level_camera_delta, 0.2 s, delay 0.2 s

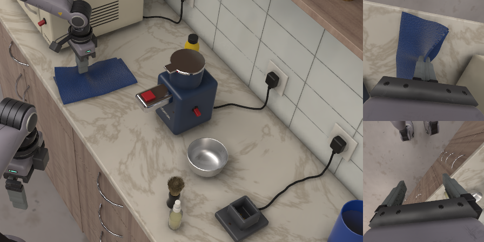R -232 987 650, 0 100 0, 19 0 98, 94. L -201 1218 1233, -1 100 0, -53 -1 85, 3. Camera 1277, 7 76 65, 100 -9 0

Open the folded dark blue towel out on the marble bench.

R500500500 L525469463499500500497
